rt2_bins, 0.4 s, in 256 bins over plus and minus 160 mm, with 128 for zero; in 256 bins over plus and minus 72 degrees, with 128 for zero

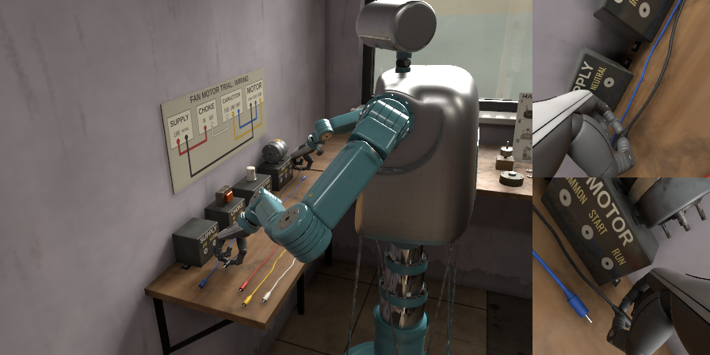R 495 -404 17, 3 -23 -97, 100 10 0, 0, tips 18 36 105, 18 57 107, 6 44 68. L 440 316 11, 1 34 -94, -100 5 1, 0, tips 18 -35 105, 19 -57 107, 6 -43 67. Base. Camera -126 1177 699, 41 -83 -38, -90 -43 -5

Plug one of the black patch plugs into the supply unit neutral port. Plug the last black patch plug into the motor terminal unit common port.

0 97 139 154 128 129 151 255 129 129 128 129 126 127 128 128 126 128 126 145 127 130 100 255 128 128 128 128 128 128 128 128 127 128 128 128
